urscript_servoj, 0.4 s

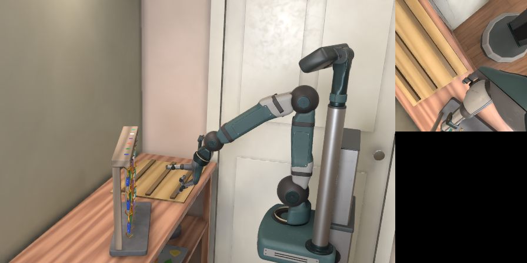R joints -6 -7 134 21 168, 512 37 109, 90 22 -37, -33 -20 -92, 71, tips 15 -12 123, 15 103 125, 6 44 74. Torso joints 468. Base. Camera -97 1491 798, 32 -90 -30, -94 -34 3
servoj([-0.0982, -0.1277, 2.3436, 0.3688, 2.9297])
rq_move(67)
set_thumb([0.015, -0.012, 0.123])
set_index([0.015, 0.103, 0.125])
set_middle([0.006, 0.044, 0.074])
set_torso([0.468])
set_base([0.000, 0.000, 0.0000])

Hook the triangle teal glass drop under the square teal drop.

servoj([-0.0653, -0.1452, 2.3247, 0.4508, 2.9317])
rq_move(68)
set_index([0.015, 0.106, 0.123])
set_base([0.000, 0.000, -0.0001])
